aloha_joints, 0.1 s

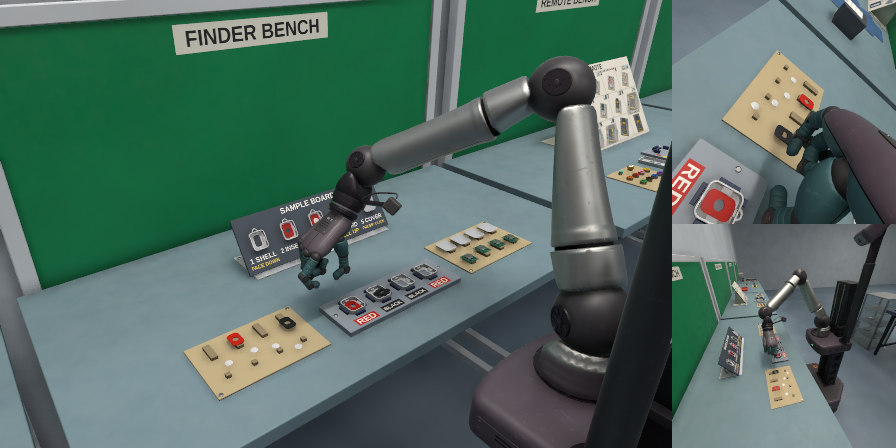R joints 27 33 52 99 13 49 -82, 465 204 67, -1 0 -100, -3 100 0, 20, tips 17 23 107, 17 71 107, 6 43 74, -10 40 66, -21 39 60. Torso joints 525. Base. Camera -223 682 625, 72 -53 -46, -60 -80 -1
[0.472, 0.567, 0.915, 1.730, 0.235, 0.862, -1.424, 0.20, 0.017, 0.023, 0.107, 0.017, 0.071, 0.107, 0.006, 0.043, 0.074, -0.010, 0.040, 0.066, -0.021, 0.039, 0.060, 0.525, 0.000, 0.000, 0.000]

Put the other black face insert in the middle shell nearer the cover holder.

[0.266, 0.657, 0.854, 1.672, 0.175, 0.749, -1.321, 0.21, 0.017, 0.022, 0.107, 0.017, 0.071, 0.107, 0.006, 0.044, 0.074, -0.010, 0.040, 0.066, -0.021, 0.040, 0.060, 0.525, 0.000, 0.000, 0.000]
